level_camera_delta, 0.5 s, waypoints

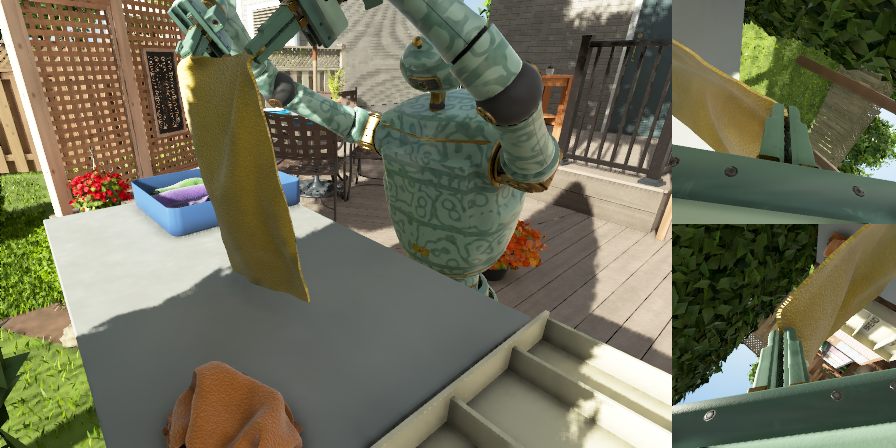R -247 -6 720, 2 47 -89, 50 76 41, 3. L -100 -10 549, -67 65 -38, -50 -76 -41, 3. Base. Camera 1232, 0 39 92, 100 -1 0

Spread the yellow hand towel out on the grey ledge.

R464516473494501509497 L466514470492499508497 B500500500
